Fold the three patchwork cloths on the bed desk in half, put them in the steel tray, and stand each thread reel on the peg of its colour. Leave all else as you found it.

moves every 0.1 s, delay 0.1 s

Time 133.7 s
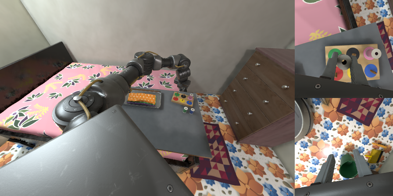C547 R631628233511599506587487547040e640537175 L576640406526591533578500437027e500564369 E550547

L519506496
L507505499
L502501500
hold
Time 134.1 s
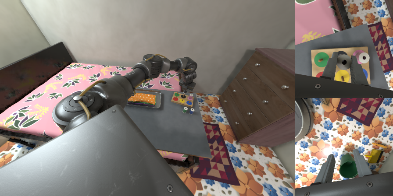C547 R631628233511599506587487547040e640537175 L581642405527590533578500437027e505565367 E550547

hold
hold
L499502500
L499505500
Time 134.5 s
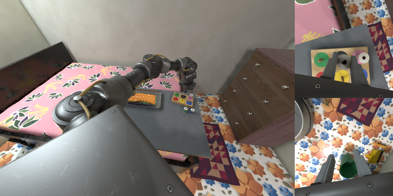C547 R631628233511599506587487547040e640537176 L581642405527590533578500437027e505565367 E550547

L499509499
L500513499
L500517499
L500520500
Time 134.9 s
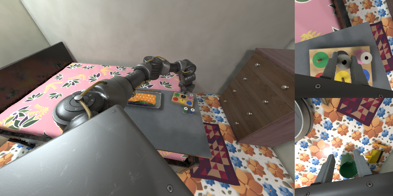C547 R631628233511599506587487547040e640537175 L581647405527590533578500437027e506568366 E550547

L500518500
L499515500500500500514
L500508500
L499504500
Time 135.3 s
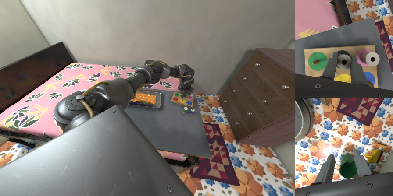C547 R631628233511599506587487547040e640537175 L581653404527590533578500437028e507572365 E550547

hold
L500500500
hold
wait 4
L499494500
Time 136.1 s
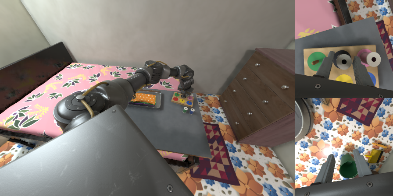C547 R631628233511599506587487547040e640537175 L581654405527590533578500437041e507572365 E550547

L499487499
L499478497500501500500
L498474492499503500500
L496476480499506500500e485484510
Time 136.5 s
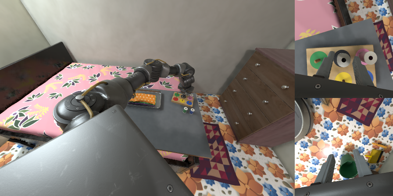C547 R631628233511599506587487547040e640537175 L581647404527590533577500436041e504568367 E550547

L493485466500510500500
L491493454500513500500
L490498447499516500500
L490505446499517500500
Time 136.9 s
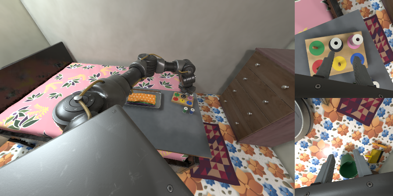C547 R631628233511599506587487547040e640537175 L578641388532590528567500425041e495566371 E550547

L490512448499516500500
L492518458500514500500e492510501
L494520469500511501500
L497514482499507500500
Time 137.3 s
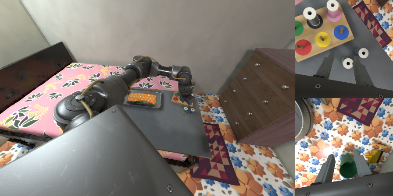C547 R631628233511599506587487547040e640537175 L575647369537590521549500413041e492570372 E550547

L498508491499504500500
L499503497
hold
hold
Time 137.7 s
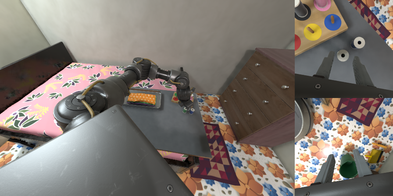C547 R631628233511599506587487547040e640537175 L574650365538591518544500410041e491571371 E550547

hold
L502504501
L504509502
L505516503
L505520503
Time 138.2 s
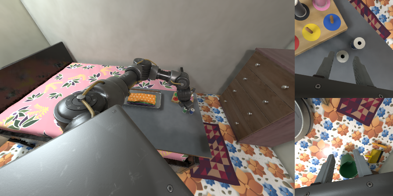C547 R631628233511599506587487547040e640537175 L575652366538591518544499410041e492574371 E550547

L503518502
L501512501
L500506500
L500502500
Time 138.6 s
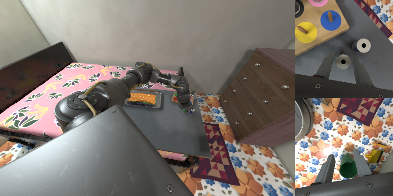C547 R631628233511599506587487547040e640537175 L576659367538591518544499410041e493577369 E550547

hold
L500500500500500500483
hold
L500500500
hold
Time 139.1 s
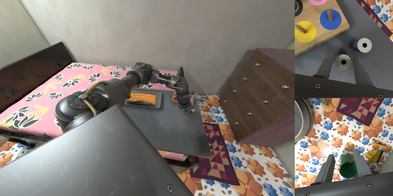C547 R631628233511599506587487547040e640537175 L576659367538591518544499410029e493577369 E550547

hold
hold
L500493500
L500483500
L500469502e500480505
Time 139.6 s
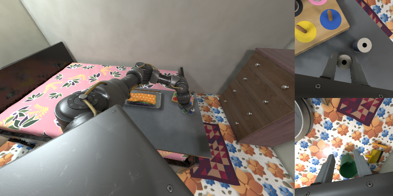C547 R631628233511599506587487547040e640537175 L576657367538591518544499410027e492576370 E550547

L498462504e499474506
L497462515500499500500
L495468527
L493481541500498500500
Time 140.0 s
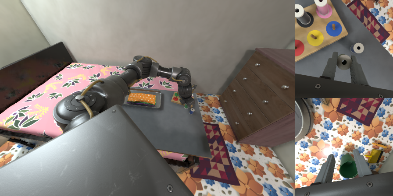C547 R631628233511599506587487547040e640537176 L575642371538590519545499411027e490566373 E550547

L492491551500497500500
L491498556500497501500
L490500556501498501500
L491503551501498500500
